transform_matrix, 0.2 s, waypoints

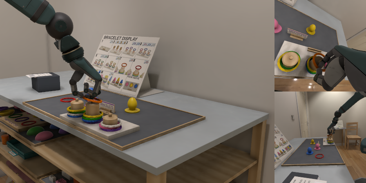R 448 132 896, -24 0 -97, 95 18 -24, 0, tips 18 37 106, 19 54 108, 7 44 67. Base. Camera 551 -781 1135, 7 97 -23, 100 -7 0
matrix: -0.172 0.955 -0.242 0.448 0.984 0.179 0.004 0.132 0.047 -0.238 -0.970 0.896; gripper: 0.000; thumb: 0.018 0.037 0.106; index: 0.019 0.054 0.108; middle: 0.007 0.044 0.067
base: 0.000 0.000 0.000

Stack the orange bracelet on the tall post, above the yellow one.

matrix: -0.174 0.955 -0.240 0.449 0.984 0.180 0.001 0.132 0.044 -0.235 -0.971 0.895
